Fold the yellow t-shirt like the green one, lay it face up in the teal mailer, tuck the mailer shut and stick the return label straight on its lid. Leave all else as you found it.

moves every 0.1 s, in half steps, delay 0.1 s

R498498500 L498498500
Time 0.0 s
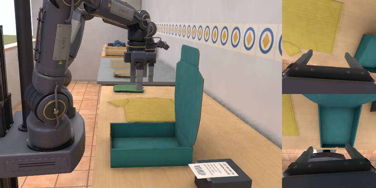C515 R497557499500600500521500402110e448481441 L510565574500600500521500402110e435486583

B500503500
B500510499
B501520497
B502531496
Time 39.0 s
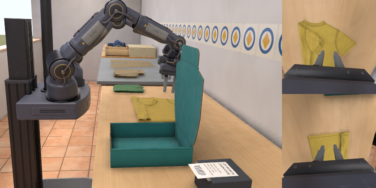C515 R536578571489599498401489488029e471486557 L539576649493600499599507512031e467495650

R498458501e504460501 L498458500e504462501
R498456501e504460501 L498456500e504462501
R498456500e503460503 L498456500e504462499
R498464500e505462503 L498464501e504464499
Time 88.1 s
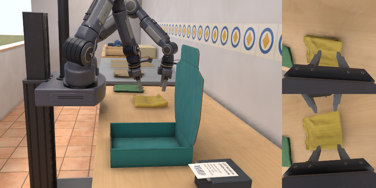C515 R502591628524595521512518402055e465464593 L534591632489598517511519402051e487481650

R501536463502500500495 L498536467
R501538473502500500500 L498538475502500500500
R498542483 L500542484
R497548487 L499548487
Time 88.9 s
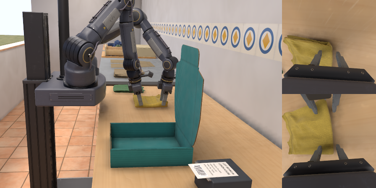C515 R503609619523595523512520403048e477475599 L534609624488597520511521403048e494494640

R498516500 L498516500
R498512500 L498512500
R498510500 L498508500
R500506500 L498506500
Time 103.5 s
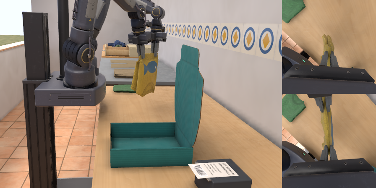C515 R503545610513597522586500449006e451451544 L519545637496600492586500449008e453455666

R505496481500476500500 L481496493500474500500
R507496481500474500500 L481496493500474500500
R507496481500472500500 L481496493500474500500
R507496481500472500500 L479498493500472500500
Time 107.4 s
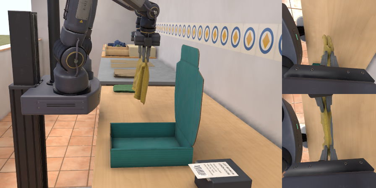C515 R506544563497597526599500512006e452453499 L502544594501600491599500513008e437451625

B485433501
B484430501
B484429501
B484429501
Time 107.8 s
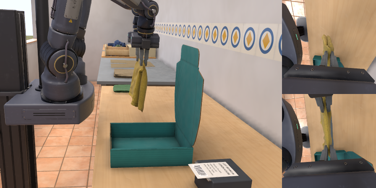C515 R503544533497597526599500513006e450453469 L499544565501600491599500513008e434451595

B485431502
B485435501
B486437501
B486439501
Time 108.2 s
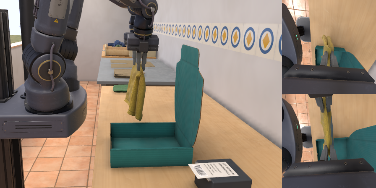C515 R501544507497596526599500513006e448453447 L497544538501600491599500513008e432451573

R496498499 B488444501
B489450501
B491459501
B492465501
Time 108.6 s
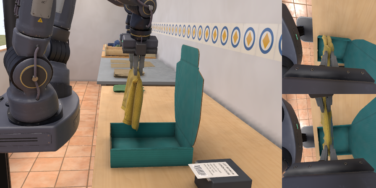C515 R499544482497596526599500513006e446453423 L495544513501600491599500513008e430451548

B494472500
B495479500
B497487500
hold
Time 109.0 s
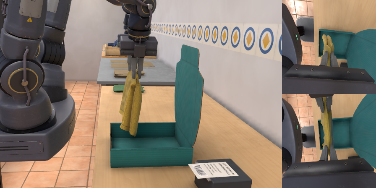C515 R498544470496597526599500514006e445453410 L494544501501600491599500514008e429451536

hold
hold
hold
hold
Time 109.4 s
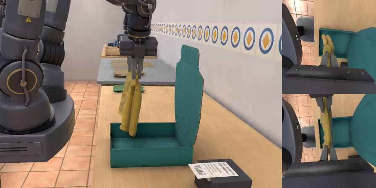C515 R498544469496597526599500514006e445453409 L494544500501600491599500514008e429451534

hold
hold
hold
hold
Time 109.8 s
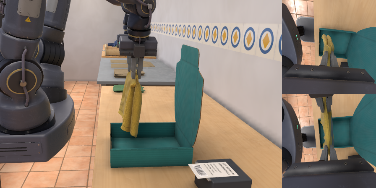C515 R498544469496597526599500514006e445453409 L494544500501600491599500514008e428451534

hold
hold
hold
hold
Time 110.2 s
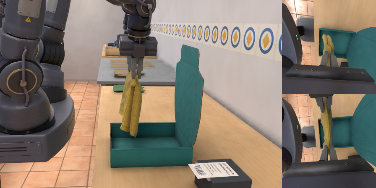C515 R498544469496597526599500514006e445453409 L494544500501600491599500514008e428451534

hold
hold
hold
hold
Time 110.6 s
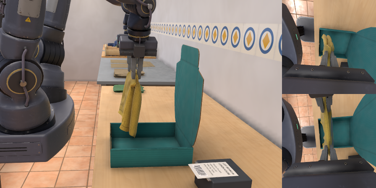C515 R498544469496597526599500514006e445453409 L494544500501600491599500514008e428451534

hold
hold
hold
R514500503500500494500 L514500501501500494500
R530500503501502488500 L532502504503502488500
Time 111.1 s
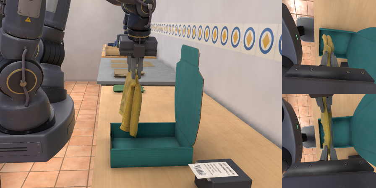C515 R498544469496597526599500514006e445453409 L494544500501600491599500514008e428451534

R538502503502502484500 L538502503502502484500
R536504503502500484500 L538502505502500484500
R534504504502500484500 L536504505502500484500
R536506505501500486500 L536506505502500484500
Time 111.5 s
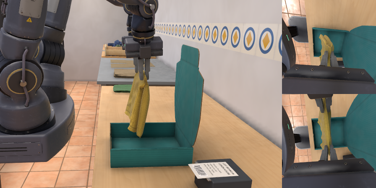C515 R505544470506596527599490513006e447453410 L501544501511599493599490512008e430452533

R536508505502500484500 L536508505502500484500
R534506504502500484500 L536508505502500484500
R534506504502500484500 L536506505502500484500
R534508502502500484500 L534508504502500484500
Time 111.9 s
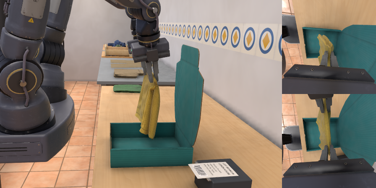C515 R514546471518594528597478512006e450454412 L510546502523597494597478512008e433452531

R536510503502500484500 L536510505502500484500
R538510503502500484500 L536510505502500484500
R540514506502500482500 L540512506502500482500
R540516506503500480500 L540516506503500480500
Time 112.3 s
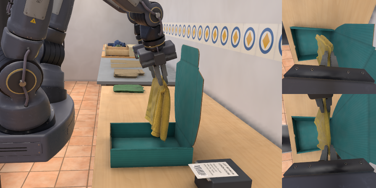C515 R523549472529591530594467512006e453454414 L519549503534594495594467511008e436453528

R536516505502500482500 L536518505502500482500
R532516502502500484500 L534516504502500484500
R528518503501502486500 L528518503501500486500
R520518503501502488500 L520518503501498488500
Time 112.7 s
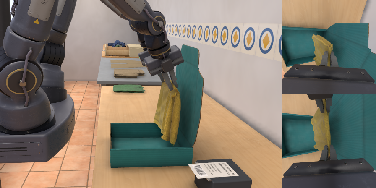C515 R530552473539587531589456511006e456455416 L526552504544590497589457510008e440454525

R512516503500500490500 L512518503500498490500
R508516502502500492500 L508516502500500490500
R506516500502500492500 L506516501
R506518500500500494500 L506518501501500494500
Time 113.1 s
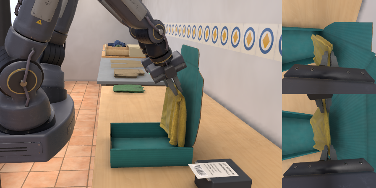C515 R533556473545584532586450510006e459456420 L530557504551586497586450511008e442455521

R504518501499500496500 L504518501501500494500
R502516500501500496500 L500518500
R498510500
L498502501
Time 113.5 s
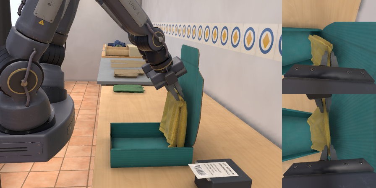C515 R535561473547582532584447510006e461457422 L531561504553585498584447510008e444457518

hold
hold
hold
hold
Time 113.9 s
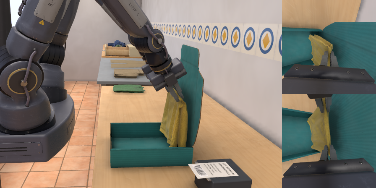C515 R535561473548582532584447510006e461458423 L531561504553585498584447510008e445457518

hold
hold
hold
hold
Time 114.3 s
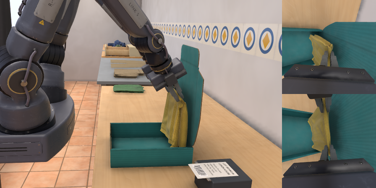C515 R535561473548582532584447510006e461458423 L531561504553585498584447510008e445457518

hold
hold
hold
hold
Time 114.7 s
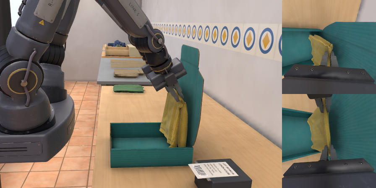C515 R535561473548582532584447510006e461458423 L531561504553585498584447510008e445457518

hold
R501508502500500498500 L501506502501500496500
R501516504499500496500 L501516504501500494500
R483528502500500492500 L483528502500500494500
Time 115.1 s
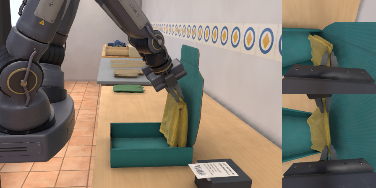C515 R535563474549581532584446510006e462458425 L531563505555584498583446510008e446457516

R457534498500500490500 L460536496500500492500
R438536493502500490500 L438536493500500490500
R434532492502500490500 L432532491502500490500
R444528492500500492500 L444526494502500492500
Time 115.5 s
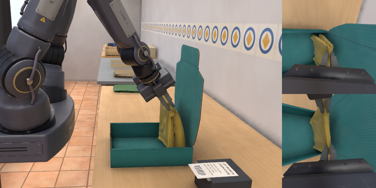C515 R524571473554577533580440510006e458457436 L520571503560580498580441509008e442458502

R456522493 L457520498501500494500
R468516496 L468516498
R476510496500500498500 L476512498
R488504497 L488504499
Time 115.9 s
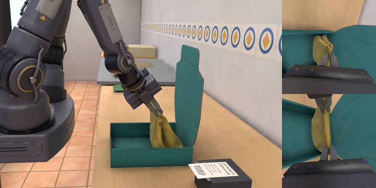C515 R518574472556576533578439510006e456457442 L514574503562579499578439509008e440460494

R494500500
hold
hold
hold
hold
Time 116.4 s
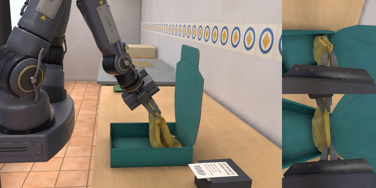C515 R517575472556576533578438510006e456457443 L513575503562579499579439509008e440460494

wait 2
R492492498 L492492500
R486486499 L486486499
R482484498 L482482498
R482486498 L482486500
R484488498 L482490500
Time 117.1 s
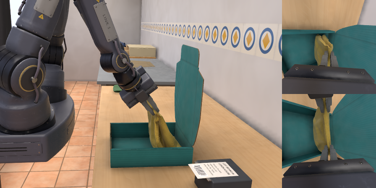C515 R514572471556576533578438510006e452455441 L510572502562579499579439509008e435458495

R482492500 L482492500
R480496497 L480494497
R478498497 L478498499500498498500e482502481
R476500498 L476500498e483502479
